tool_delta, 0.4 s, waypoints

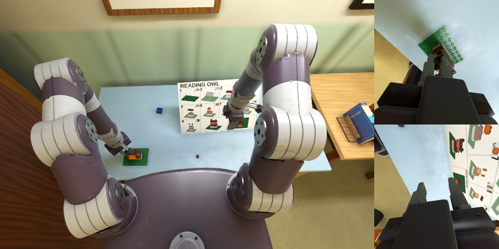R 195 713 402, 0 100 0, -1 0 100, 49. L -301 825 303, 0 100 1, 70 0 71, 15. Base. Camera 927, 0 88 48, 100 0 0

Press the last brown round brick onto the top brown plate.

R500500500500500500500 L501500498500500500523 B500500500
